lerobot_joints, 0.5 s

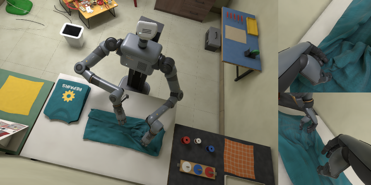R joints 55 44 -65 120 36 -63 50, 523 57 130, 8 8 -99, 76 64 11, 34, tips 17 21 123, 26 73 124, 6 72 124, -15 73 121. L joints 14 41 -16 107 37 -72 14, 583 281 29, -7 2 -100, -97 24 7, 30, tips 17 -24 124, 26 -70 125, 6 -69 125, -15 -70 121. Torso joints 623. Base. Camera 781 128 1324, -40 -2 -92, -35 93 13
{"right_j1.pos": 55.2, "right_j2.pos": 43.8, "right_j3.pos": -65.2, "right_j4.pos": 120.4, "right_j5.pos": 36.4, "right_j6.pos": -62.8, "right_j7.pos": 49.9, "right_grip.pos": 36, "right_thumb_x.pos": 17.2, "right_thumb_y.pos": 21.5, "right_thumb_z.pos": 123.2, "right_index_x.pos": 25.9, "right_index_y.pos": 72.5, "right_index_z.pos": 124.3, "right_middle_x.pos": 5.6, "right_middle_y.pos": 72.4, "right_middle_z.pos": 124.3, "right_ring_x.pos": -14.9, "right_ring_y.pos": 72.7, "right_ring_z.pos": 121.4, "left_j1.pos": 13.8, "left_j2.pos": 41.2, "left_j3.pos": -16.3, "left_j4.pos": 106.9, "left_j5.pos": 36.8, "left_j6.pos": -72.3, "left_j7.pos": 14.5, "left_grip.pos": 31, "left_thumb_x.pos": 17.1, "left_thumb_y.pos": -23.5, "left_thumb_z.pos": 123.5, "left_index_x.pos": 25.6, "left_index_y.pos": -70.0, "left_index_z.pos": 124.7, "left_middle_x.pos": 5.6, "left_middle_y.pos": -69.4, "left_middle_z.pos": 124.8, "left_ring_x.pos": -14.7, "left_ring_y.pos": -70.3, "left_ring_z.pos": 120.7, "t1.pos": 623.0, "forward.pos": 0.0, "left.pos": 0.0, "turn_left.pos": 0.0}

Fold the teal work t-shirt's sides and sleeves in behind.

{"right_j1.pos": 55.2, "right_j2.pos": 43.8, "right_j3.pos": -65.2, "right_j4.pos": 120.4, "right_j5.pos": 36.4, "right_j6.pos": -62.8, "right_j7.pos": 49.9, "right_grip.pos": 36, "right_thumb_x.pos": 17.0, "right_thumb_y.pos": 20.8, "right_thumb_z.pos": 123.3, "right_index_x.pos": 25.8, "right_index_y.pos": 72.4, "right_index_z.pos": 124.3, "right_middle_x.pos": 5.6, "right_middle_y.pos": 72.9, "right_middle_z.pos": 124.0, "right_ring_x.pos": -14.9, "right_ring_y.pos": 72.8, "right_ring_z.pos": 121.3, "left_j1.pos": 13.5, "left_j2.pos": 41.3, "left_j3.pos": -16.3, "left_j4.pos": 107.3, "left_j5.pos": 36.7, "left_j6.pos": -72.3, "left_j7.pos": 14.6, "left_grip.pos": 13, "left_thumb_x.pos": 17.1, "left_thumb_y.pos": -30.8, "left_thumb_z.pos": 123.6, "left_index_x.pos": 24.2, "left_index_y.pos": -59.4, "left_index_z.pos": 124.8, "left_middle_x.pos": 5.6, "left_middle_y.pos": -57.5, "left_middle_z.pos": 124.9, "left_ring_x.pos": -14.3, "left_ring_y.pos": -62.5, "left_ring_z.pos": 120.7, "t1.pos": 623.0, "forward.pos": 0.0, "left.pos": 0.0, "turn_left.pos": 0.0}
